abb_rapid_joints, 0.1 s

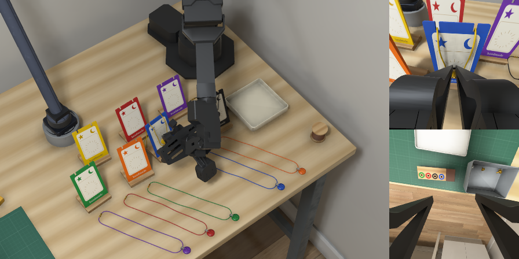R joints 1 -4 99 -1 86 -3, 396 -470 200, -2 -2 -100, -6 100 -2, 66. L joints 42 31 89 31 98 34, 251 156 68, -76 -1 -65, 1 100 -3, 4. Camera 1006 -452 1454, -42 40 -81, 70 71 -2
T_ROB_R: MoveAbsJ [0.5,-3.5,98.8,-0.9,86.0,-3.1], vmax, fine, tool0;
T_ROB_R: g_MoveTo 66.0;
T_ROB_L: MoveAbsJ [42.1,31.2,89.4,31.4,98.3,34.2], vmax, fine, tool0;
T_ROB_L: g_MoveTo 4.2;

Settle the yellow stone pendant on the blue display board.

T_ROB_L: g_MoveTo 0.0;
